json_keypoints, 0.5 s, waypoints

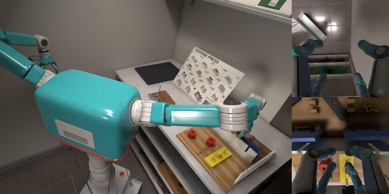R 287 -705 127, 0 0 -100, -100 -9 0, 30, tips 0 -22 123, 22 0 123, 0 22 123, -22 0 123. L 250 505 189, 0 0 -100, -7 100 0, 89, tips 0 51 123, 51 0 123, 0 -51 123, -51 0 123. Base. Camera -486 -428 831, 74 25 -62, 36 -93 6
{"right": {"points": [286.9, -705.2, 246.6, 311.8, -702.5, 126.6, 261.8, -706.9, 126.6], "thumb": [0.0, -22.0, 123.3], "index": [21.6, 0.0, 123.0], "middle": [0.0, 21.5, 123.0], "ring": [-21.5, 0.0, 123.0]}, "left": {"points": [249.8, 504.3, 309.3, 245.8, 559.2, 189.4, 253.5, 450.2, 189.1], "thumb": [0.0, 51.4, 123.0], "index": [50.7, 0.0, 123.3], "middle": [0.0, -51.3, 123.2], "ring": [-51.2, 0.0, 123.2]}, "base": [0.0, 0.0, 0.000]}

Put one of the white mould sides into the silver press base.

{"right": {"points": [284.7, -704.0, 221.8, 312.3, -702.5, 102.0, 258.6, -706.8, 101.7], "thumb": [0.0, -24.0, 123.3], "index": [23.6, 0.0, 123.0], "middle": [0.0, 23.5, 123.0], "ring": [-23.5, 0.0, 123.0]}, "left": {"points": [250.1, 504.3, 309.2, 246.0, 559.4, 189.4, 253.7, 450.0, 189.0], "thumb": [0.0, 51.8, 122.9], "index": [51.8, 0.0, 123.2], "middle": [0.0, -51.7, 123.1], "ring": [-51.7, 0.0, 123.1]}, "base": [-0.1, 0.0, 0.000]}
